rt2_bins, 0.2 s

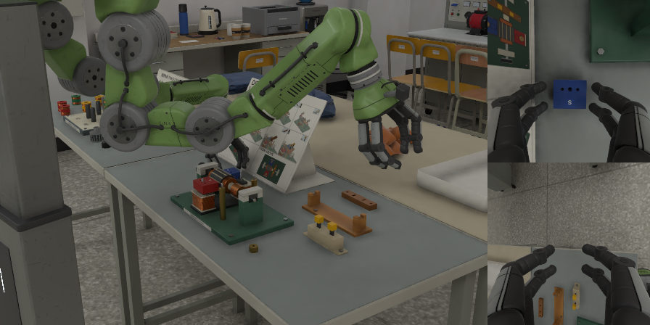R 374 -614 1122, 25 -35 -90, -94 15 -32, 41, tips 19 -29 147, 18 29 147, -18 29 147, -18 -29 147. L 623 147 835, -7 -30 -95, -97 24 0, 68, tips 19 42 146, 18 -42 146, -18 -42 146, -18 42 146. Base. Camera -551 -1173 1488, 64 69 -34, 72 -69 -2

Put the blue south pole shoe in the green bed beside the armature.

0 128 128 128 128 128 128 171 128 128 128 128 128 128 128 128 128 128 128 128 127 125 119 128 128 128 160 128 121 128 128 135 128 128 135 128 128 121 128 128 128 128
